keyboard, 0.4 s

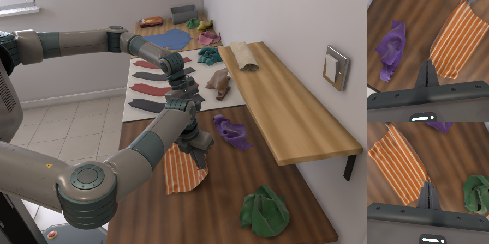R -17 677 737, 15 96 23, 82 0 -57, 2. L -38 677 960, 20 96 -19, -70 0 -72, 2. Base. Camera 1528, -6 56 82, 99 11 0

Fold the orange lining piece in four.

R> a37 f19 s4 x2 L> a37 f19 s3 x2
